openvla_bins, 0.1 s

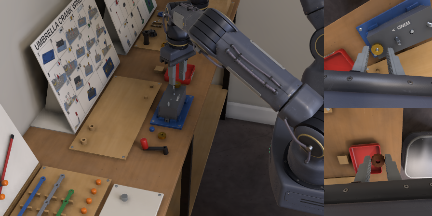R 114 -225 1827, -2 80 60, 96 17 -20, 26. L 47 -93 1690, -2 81 59, -72 40 -56, 33. Base. Camera 1010, 1 -81 -59

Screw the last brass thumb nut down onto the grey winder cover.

128 128 128 128 128 128 39 126 126 121 127 106 111 76 128 128 128
